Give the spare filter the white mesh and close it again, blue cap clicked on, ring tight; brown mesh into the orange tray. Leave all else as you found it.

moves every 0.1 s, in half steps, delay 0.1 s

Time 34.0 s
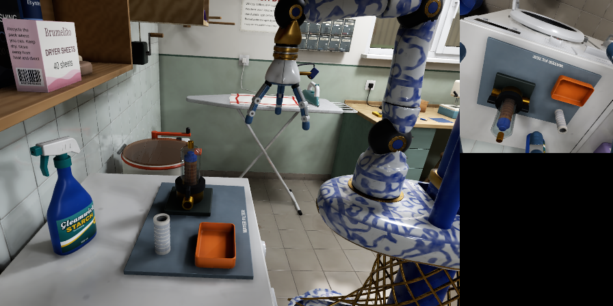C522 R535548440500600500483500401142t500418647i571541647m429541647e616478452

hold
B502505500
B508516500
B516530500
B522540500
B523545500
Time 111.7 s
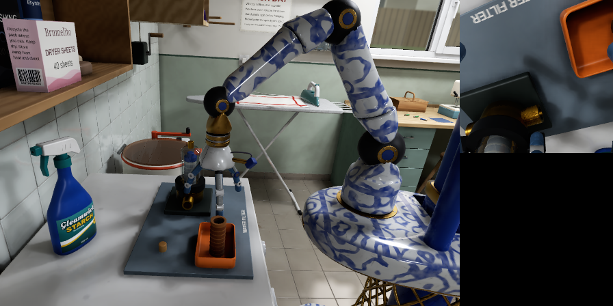C522 R500598423500600500427500431142t500418647i571541647m429542646e567486436

R561480574500466500500
R541482586500466500500
R525484593501466498500
R503484596501466498500
R482486596501466498500
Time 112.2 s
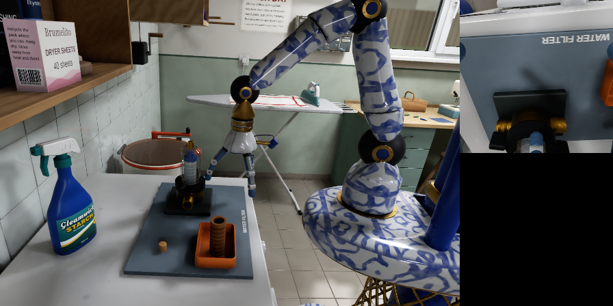C522 R512594444499600500452499412142t500418647i571541647m429541646e578482441

R461490588501466498500
R445496577500466500500
R432504558502468501500
R431514541502472501500
R451532521502482501500
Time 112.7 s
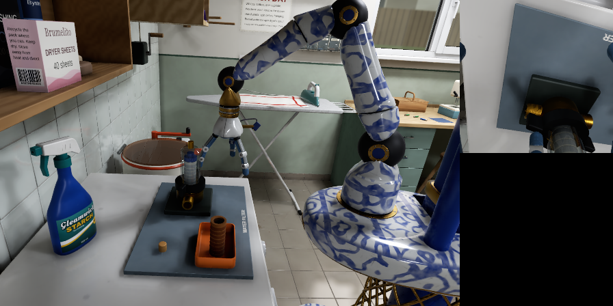C522 R499593463500600500480500402142t500418647i571541647m429541646e567489452

R481546505
R517534491501506503500
R546512480502518501500
R568500461502528501500
R574500439500534500500m501500501
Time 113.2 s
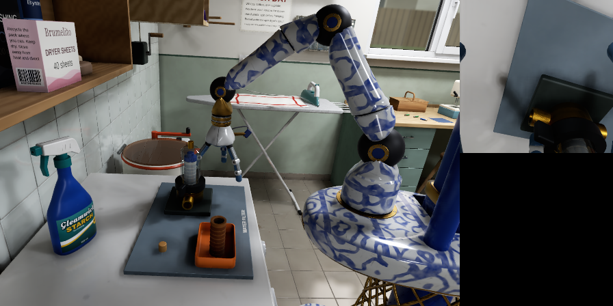C522 R503600461499600500474500403142t500418647i571541647m428541646e568488450

R562500420498536499500
R545500406499536497500
R520500396499536497500
R496498394498534499500m503500501
R469500402498534499500
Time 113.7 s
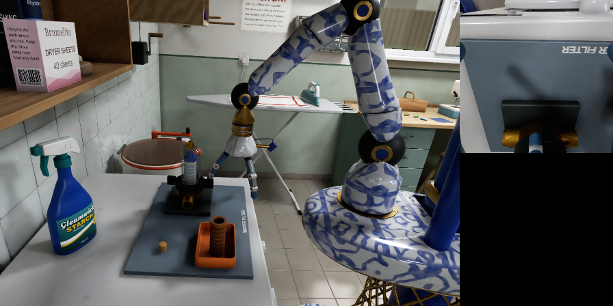C522 R512600437499600500445500417142t500418647i571541647m428540647e574484439

R447500412498534499500
R427500431498536499500
R427498451500532500500m501502500
R480492491499508502500
R541486528499480502500m499502499
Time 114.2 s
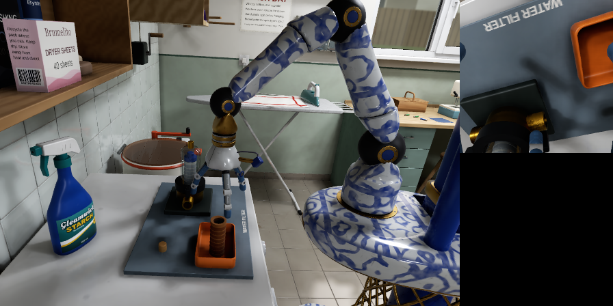C522 R498600421501600501425501434142t500418647i571541647m431540647e564488434

R570478559499468502500
R560480573500466500500m498500499
R541482586500466500500
R525484593500464500500
R504484597500464500500
